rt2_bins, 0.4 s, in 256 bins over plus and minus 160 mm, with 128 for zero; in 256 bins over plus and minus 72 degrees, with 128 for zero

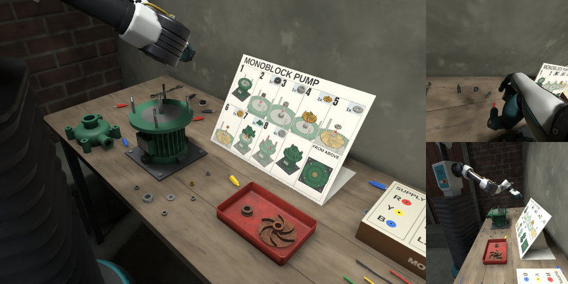R 342 -575 202, 17 -4 -98, -21 -98 0, 26, tips 16 19 107, 16 75 107, 7 44 74, -10 40 66, -21 39 59. Base. Camera -694 -314 592, 77 -29 -57, -36 -93 -1

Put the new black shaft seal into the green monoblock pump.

0 128 128 128 128 128 128 187 128 128 128 128 128 128 128 128 128 128 128 128 128 128 128 173 147 134
